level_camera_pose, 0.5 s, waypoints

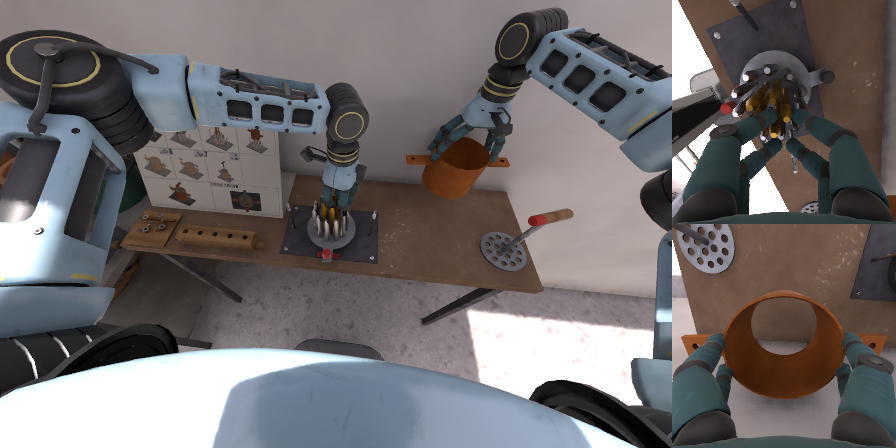R 302 362 434, 0 100 0, -100 0 4, 112, tips 19 -67 129, 19 67 130, -19 67 130, -19 -67 130. L 12 427 337, 0 100 0, 42 0 91, 13, tips 18 16 132, 19 -14 132, -19 -10 131, -19 10 131. Base. Head 7 57. Camera 1368, 0 85 53, 100 0 0
R576591359500600500400500504112t500500500i500500500m500500500r500500500 L503607334500600500542500591013t500500500i500500500m500500500r500500500 B500500500 E500500

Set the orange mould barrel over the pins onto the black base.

R575590358500600500400500504103t497536505i504441501m504447502r504559501 L503595334500600500541500591018t500501499i500496499m500494500r500506500
